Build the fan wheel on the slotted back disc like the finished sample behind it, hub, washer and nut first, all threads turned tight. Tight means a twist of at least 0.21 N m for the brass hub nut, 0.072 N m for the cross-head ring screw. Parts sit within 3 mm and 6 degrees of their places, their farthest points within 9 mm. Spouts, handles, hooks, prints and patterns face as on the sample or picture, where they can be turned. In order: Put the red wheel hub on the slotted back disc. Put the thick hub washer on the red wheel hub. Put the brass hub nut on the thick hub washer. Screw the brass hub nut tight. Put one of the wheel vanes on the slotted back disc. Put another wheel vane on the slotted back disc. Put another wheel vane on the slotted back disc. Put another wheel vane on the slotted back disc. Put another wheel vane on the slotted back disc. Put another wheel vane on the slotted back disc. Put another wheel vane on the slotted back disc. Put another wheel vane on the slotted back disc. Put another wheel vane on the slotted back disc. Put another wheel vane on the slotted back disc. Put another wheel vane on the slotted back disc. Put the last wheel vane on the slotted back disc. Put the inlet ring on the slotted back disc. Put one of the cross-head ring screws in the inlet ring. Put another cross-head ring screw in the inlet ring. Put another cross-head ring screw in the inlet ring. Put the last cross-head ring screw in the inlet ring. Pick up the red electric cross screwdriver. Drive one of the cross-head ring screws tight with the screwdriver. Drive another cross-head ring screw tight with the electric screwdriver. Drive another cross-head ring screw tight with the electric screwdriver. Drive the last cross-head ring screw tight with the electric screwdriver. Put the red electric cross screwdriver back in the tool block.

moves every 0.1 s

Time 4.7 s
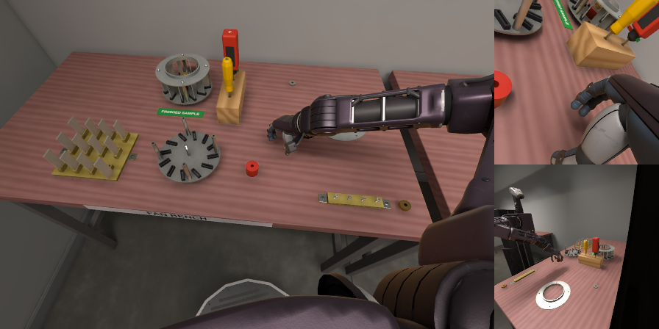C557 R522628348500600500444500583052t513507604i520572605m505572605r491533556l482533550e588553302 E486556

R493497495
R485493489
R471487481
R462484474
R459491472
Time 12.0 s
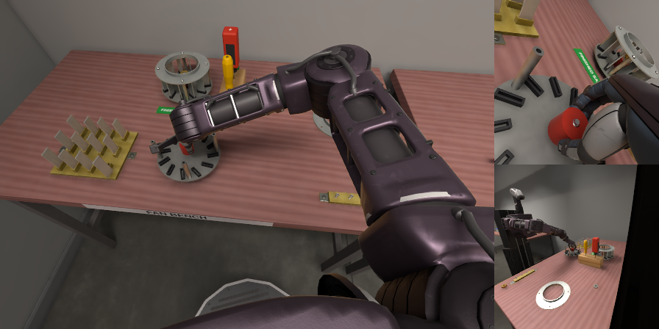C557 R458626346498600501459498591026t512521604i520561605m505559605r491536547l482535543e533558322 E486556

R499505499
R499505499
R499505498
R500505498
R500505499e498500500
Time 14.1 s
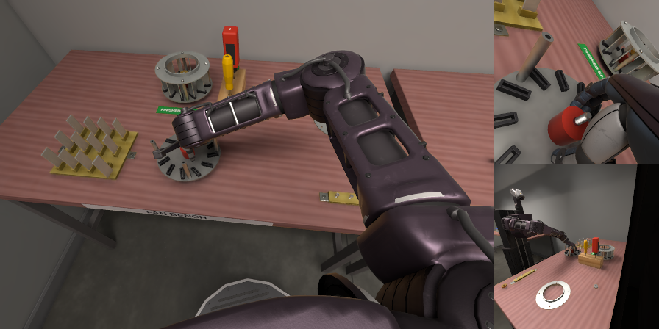C557 R458630346498600501459498591048t513509604i520570605m505570605r491534552l482533546e532561322 E486556

Ri500499500r500500503
R499495499r500500502
R499488499l501500501
R500475499r500500501l501500501
R500461499r500500501
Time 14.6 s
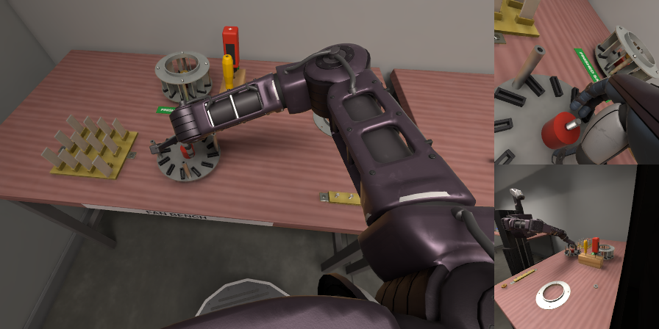C557 R458624346498600501459498591048t512509604i520570605m505570605r491534554l482533550e533558322 E486556

R500449499
R499443498e506461499
R499441498r500499501
R499440499
R499442499
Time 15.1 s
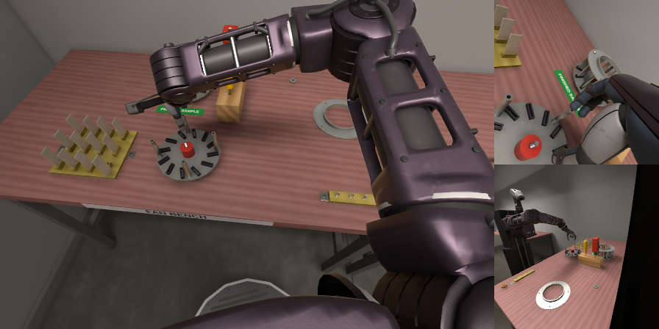C557 R458596346498600501459498591048t512509604i520570605m505570605r491534556l482533550e536541322 E486556

R499444499500500500500e504467494
R499452498e502468493
R499464499e500469492
R499479498e499479494
R499490499
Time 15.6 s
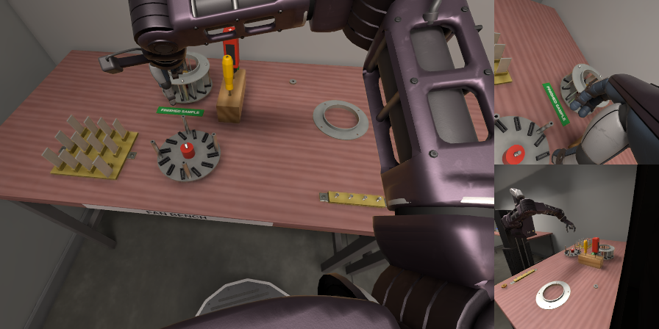C557 R458580346497600501459498591048t512509604i520570605m505570605r491533556l482533550e537528318 E486556

hold
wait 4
R499500498
R499501498
hold
hold
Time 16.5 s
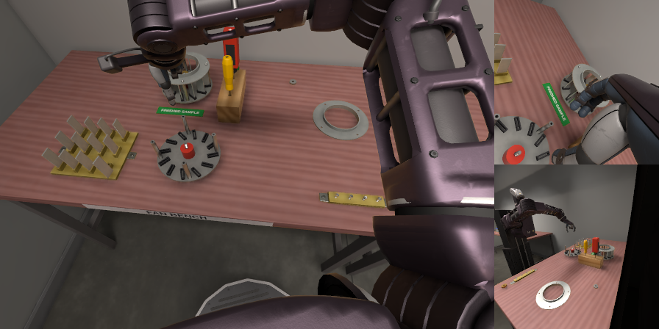C557 R458580345498600501459498591048t512509604i520570605m505570605r491533556l482533550e536528318 E486556

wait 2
Rt500498500i499503500m500496499
Rt500492501i497509501m499483491
Rt500485500i495514500m499471476
Rt500483499i495514499m500473464
Ri495510498
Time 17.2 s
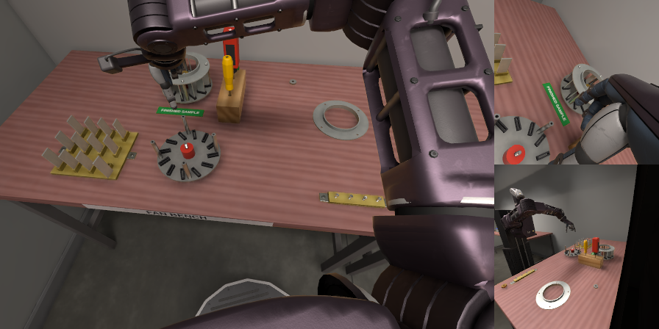C557 R458580345497600501459498591055t512495605i516584606m504541581r491533556l482533550e536528318 E486556

Rm501495485
Rm500498494
Rm500500495
hold
hold
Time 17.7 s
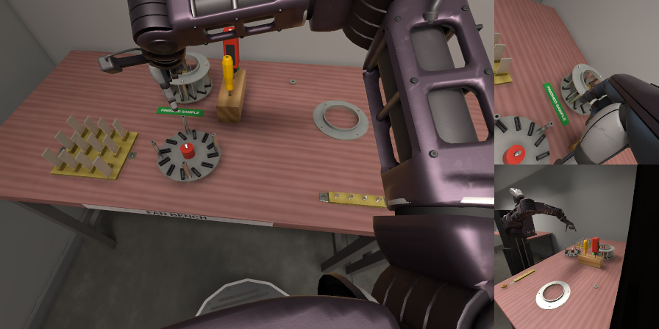C557 R458580345497600501459498591060t512490603i513589604m505537563r491533556l482533550e536528318 E486556

B505499497
B516497489
B530494480
B542491472
B551488466
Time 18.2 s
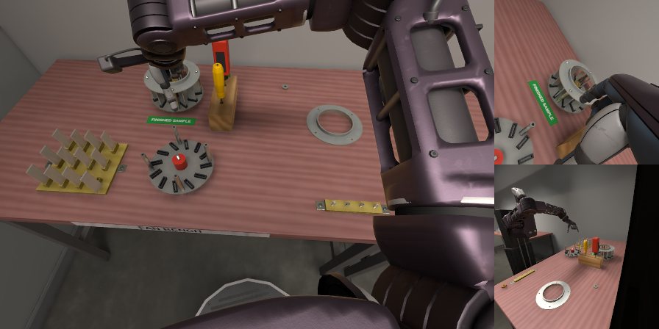C557 R458580346498600502459498591060t512490603i513589604m505537563r491533556l482533550e537528320 E486557

B557486462
B560486460
B560486460
B555487463
B547489468
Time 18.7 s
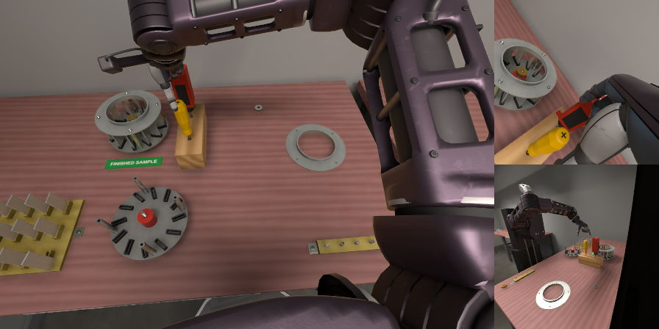C557 R458580345498600501459498591060t512490603i513589604m505537563r491533556l482533550e537528317 E486556

B538492474
B526495482
B512497491
hold
hold
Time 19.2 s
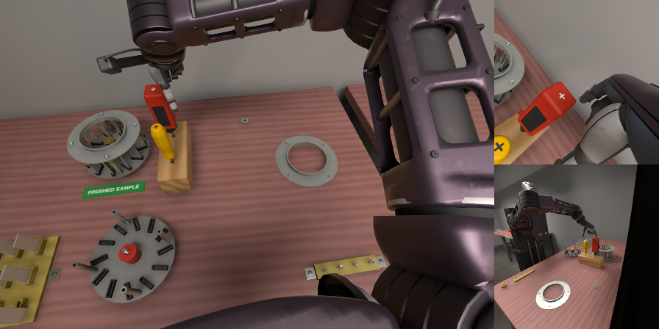C557 R458580345497600501459498591060t512490603i513589604m505537563r491533556l482533550e537527317 E486556

hold
hold
hold
hold
hold
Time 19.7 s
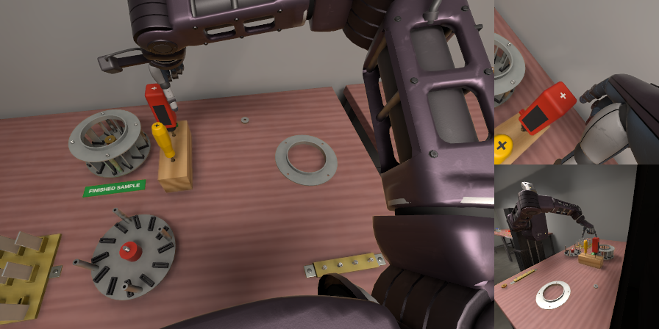C557 R458580345497600501459498591060t512490603i513589604m505537563r491533556l482533550e536528318 E486556

hold
hold
hold
R500491499t500506501i500493501
R502485501t501511498i500485494
R508488507t500515492i500484489
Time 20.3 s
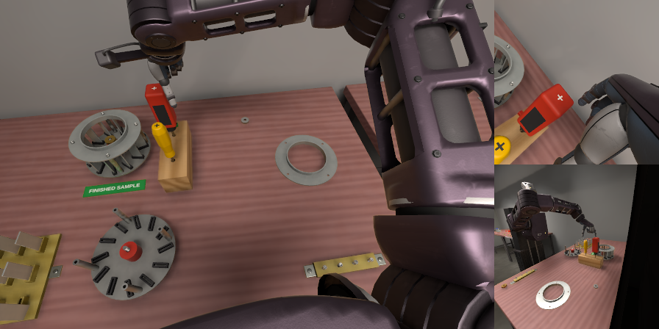C557 R458577346497600501459498591050t513496604i513580604m505537563r491533556l482533550e537526318 E486556

R516500515t500513487i500488487
R524518523500499499500t500511489i501491492
R529533528500498499500i500497497
R531542529t500503498i500497500e523526505
R531544530500498500500t500502499i500499500e524526503
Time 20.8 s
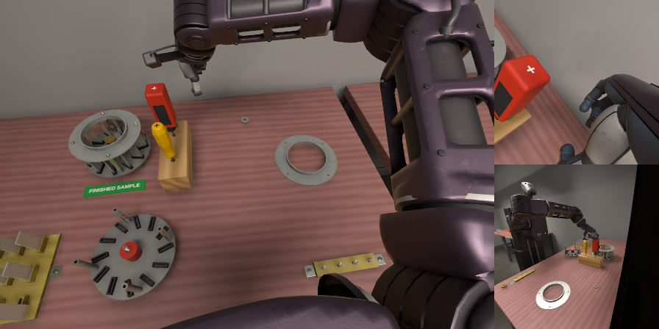C557 R470587357498600501458499591027t513512591i513566591m505537563r491533556l482533550e546534319 E486556

R531544529500498499500t500505499i500496499m500500499r500500499e520525502
R531544529t500502500i500499500m501500500r500501500
R532544529500499499500t500504499i500496499m500500499r500500499
R532544530500498500500t500499500i500501500m500500501r500500501
R531543530r501500500
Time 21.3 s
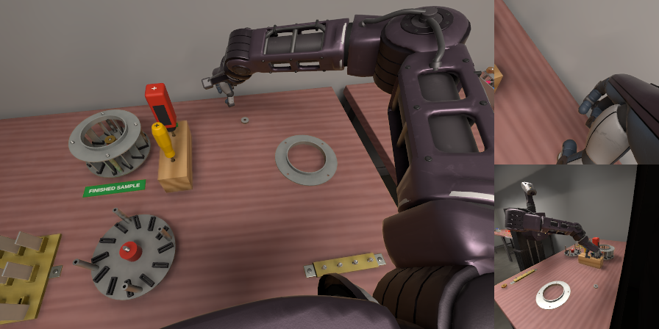C557 R485608371499600500455500589021t513516590i514562591m505537562r491534555l482533550e554547320 E486556

R530544528500499499500r500500501
R526547524501499499500r500500499e498526501
R520548519r499500500
R512540511501499500500m500500499
R505528505
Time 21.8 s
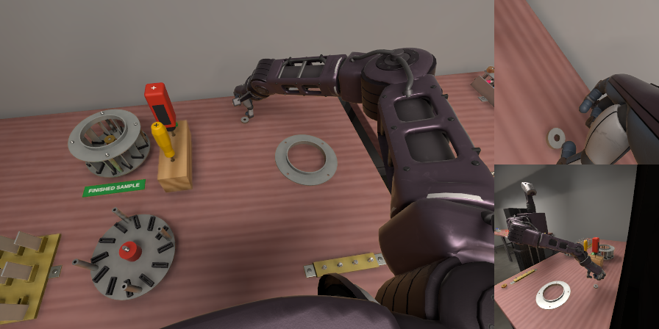C557 R497630382500600500453500588024t513514590i513564591m505537563r491534556l482533550e554559320 E486556

R501514501
hold
R499500498
hold
hold
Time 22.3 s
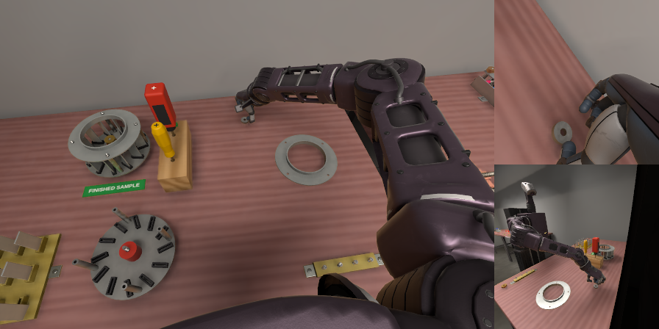C557 R497634382500600500453500588024t513514590i513564591m505537562r491534556l482533550e553562320 E486556

R499500499
R499502499
R498504499
R498504500
R499505500
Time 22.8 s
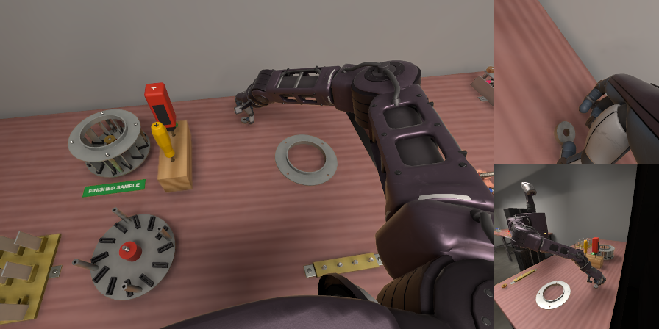C557 R497635383500600500453500588024t513514590i513564591m505537562r491534556l482533550e552563320 E486556

R499505499
R500506499
R499505499
R499506499
R499505499
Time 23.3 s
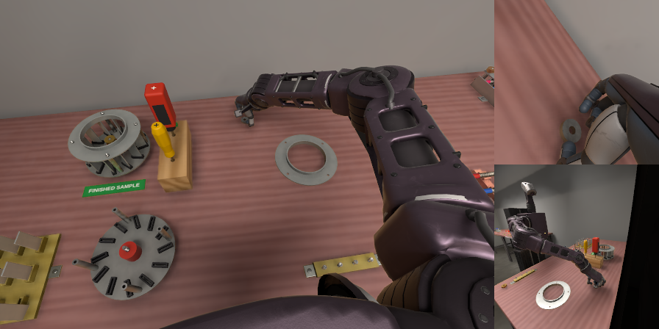C557 R497639383500600500453500588024t513514590i513564591m505537562r491534556l482533550e551565320 E486556

R500505499
R500505499
R499506499
R499506499
R499505499
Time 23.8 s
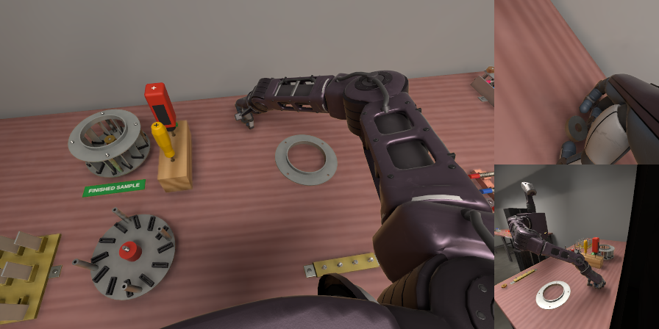C557 R497641383500600500453500588024t513514590i513564591m505537562r491534556l482533550e550567320 E486556

R499499499
hold
Ri500500501
R500499499
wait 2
R500501499t500503500i500497500
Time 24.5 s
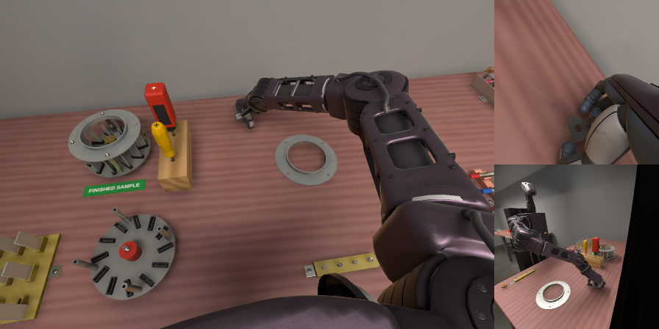C557 R497641383500600500453500588024t513514590i514564591m505537562r491534556l482533550e550567320 E486556

Rt501505500i501495500
hold
Ri501495500
R499501498i500495500
Rt500502500
